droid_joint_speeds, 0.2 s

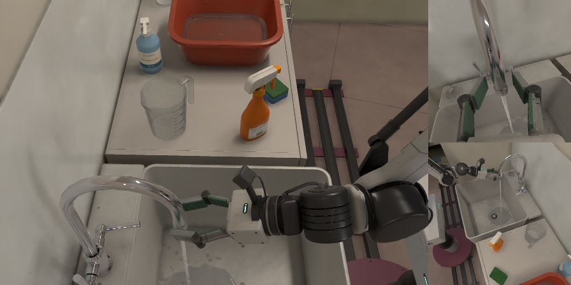R joints -11 17 156 -40 30 44, 645 42 1091, 91 -14 -38, -15 -99 0, 44. Torso joints 360. Camera 584 373 1734, 1 -62 -79, -100 -1 0

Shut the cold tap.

[0.14, 0.01, 0.35, 0.62, -0.05, -0.73, 0.65, 0.000]
